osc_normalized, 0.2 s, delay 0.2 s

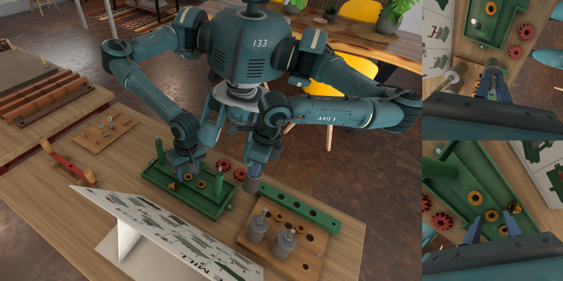R 456 -33 860, 1 0 -100, 81 -58 0, 46. L 431 169 968, 1 -1 -100, -100 5 -1, 16. Base. Camera 846 181 1475, -66 -24 -72, -38 92 5

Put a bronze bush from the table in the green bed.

[0.038, -0.027, 0.017, 0.000, 0.001, 0.453, 0.17, 0.000, 0.000, 0.000, 0.000, 0.000, 0.000, 1.00, 0.000, 0.000, 0.000]
